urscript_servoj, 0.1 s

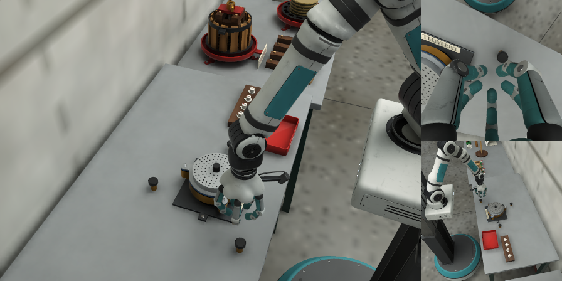R joints -34 28 125 0 26 -29, 408 236 138, 1 0 -100, 45 89 0, 34, tips 0 -25 146, 24 -8 146, 15 20 146, -15 20 146, -24 -8 146. Torso joints 833. Base. Camera 230 870 1010, 27 -67 -69, -92 -39 2
servoj([-0.5942, 0.4887, 2.1853, -0.0048, 0.4612, -0.5045])
rq_move(200)
set_thumb([0.000, -0.025, 0.146])
set_index([0.024, -0.008, 0.146])
set_middle([0.015, 0.020, 0.146])
set_ring([-0.015, 0.020, 0.146])
set_little([-0.024, -0.008, 0.146])
set_torso([0.833])
set_base([0.000, 0.000, 0.0000])

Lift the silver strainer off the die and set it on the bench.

servoj([-0.4711, 0.4613, 2.1572, 0.0011, 0.5221, -0.5109])
set_index([0.023, -0.008, 0.146])
set_middle([0.014, 0.020, 0.146])
set_ring([-0.014, 0.020, 0.146])
set_little([-0.023, -0.007, 0.146])
